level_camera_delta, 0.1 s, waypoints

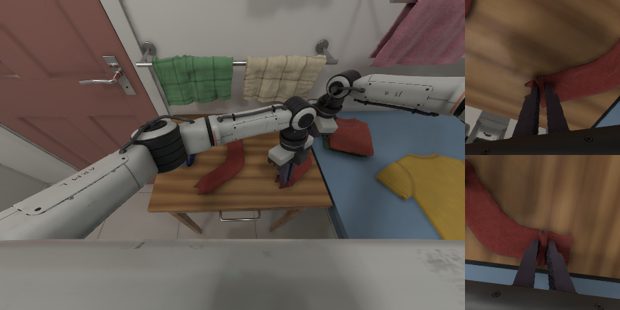R 277 493 384, -6 100 0, -3 -1 100, 16. L 182 492 232, 13 98 -17, 82 -1 57, 11. Base. Head 0 56. Camera 1328, 0 83 56, 100 0 0

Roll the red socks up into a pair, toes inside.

R501503497498500501492 L500503501500500501496 B500500500 E500499
